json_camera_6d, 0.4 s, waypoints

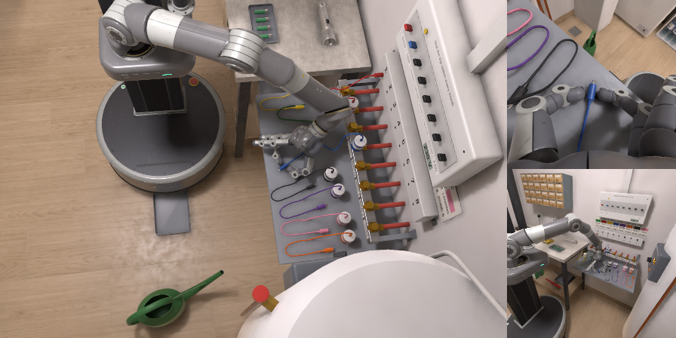R 103 -6 1683, -57 65 50, -72 -69 7, 20, tips 0 -23 157, 30 124 158, 0 21 160, -30 125 156. Base. Camera 1597, 6 -31 -95
{"arm": {"position": [0.103, -0.006, 1.683], "rotation": [-0.387, 0.323, -0.863, -0.722, -0.689, 0.066], "gripper": 0.020, "thumb": [0.000, -0.023, 0.157], "index": [0.030, 0.124, 0.158], "middle": [0.000, 0.021, 0.160], "ring": [-0.030, 0.125, 0.156]}, "base": [0.000, 0.000, 0.000]}

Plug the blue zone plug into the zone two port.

{"arm": {"position": [0.101, -0.006, 1.688], "rotation": [-0.374, 0.333, -0.865, -0.725, -0.687, 0.050], "gripper": 0.010, "thumb": [0.000, -0.019, 0.158], "index": [0.030, 0.125, 0.157], "middle": [0.000, 0.013, 0.160], "ring": [-0.030, 0.125, 0.157]}, "base": [0.000, 0.000, 0.000]}
